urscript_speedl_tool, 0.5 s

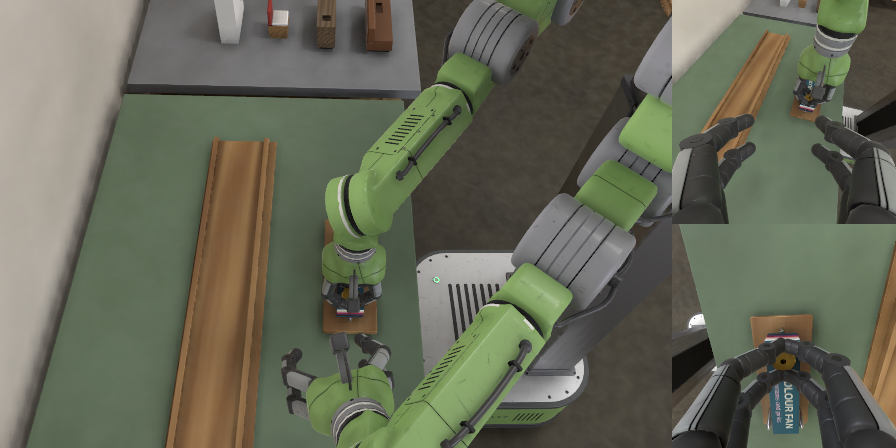R 46 870 434, 0 100 0, -100 0 1, 0, tips 20 -3 145, 18 5 145, -18 3 144, -18 -4 145. L 13 731 268, -18 70 69, 97 0 25, 67, tips 18 42 147, 18 -41 147, -18 -42 147, -18 42 146. Base. Camera 931, 2 84 55, 100 -3 0

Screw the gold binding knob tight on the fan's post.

speedl(in_tool([0.000, -0.001, -0.001, 0.00, 0.00, 0.00]), a=5) # right
rq_move(209) # right
set_thumb([-0.002, -0.026, 0.005]) # right
set_index([0.000, 0.026, 0.005]) # right
set_middle([0.000, 0.027, 0.005]) # right
set_ring([0.000, -0.030, 0.006]) # right
speedl(in_tool([0.000, 0.000, 0.000, 0.00, 0.00, 0.00]), a=5) # left
rq_move(118) # left
set_thumb([0.000, 0.000, 0.000]) # left
set_index([0.000, 0.000, 0.000]) # left
set_middle([0.000, 0.000, 0.000]) # left
set_ring([0.000, 0.000, 0.000]) # left
set_base([0.000, 0.000, 0.000])
